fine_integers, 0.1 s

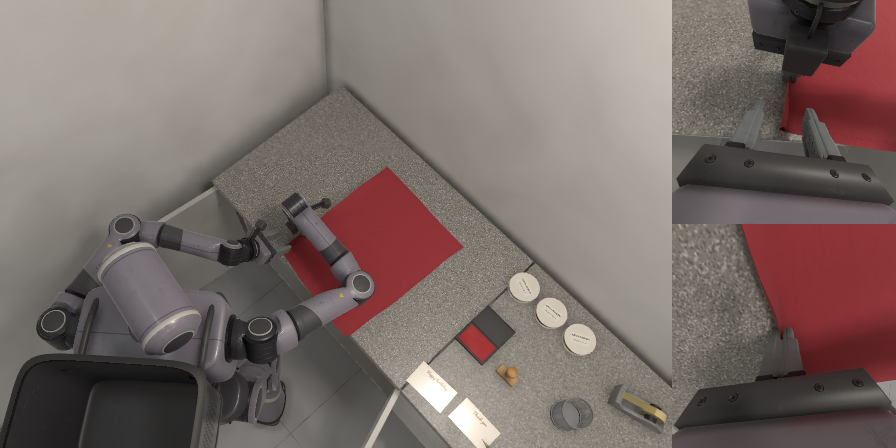R 449 -313 888, 5 -9 -100, -77 -64 2, 2. L 393 -240 926, 46 -55 -70, -76 -65 1, 50. Camera -214 -472 2509, 39 4 -92, 6 -100 -1
44928,-31257,88760,27912,-13023,1231,228,39334,-23992,92567,23867,-10845,10021,4983

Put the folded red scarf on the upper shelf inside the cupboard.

44931,-31255,88760,27907,-13054,1245,0,39564,-24021,91760,23660,-10978,10016,4283
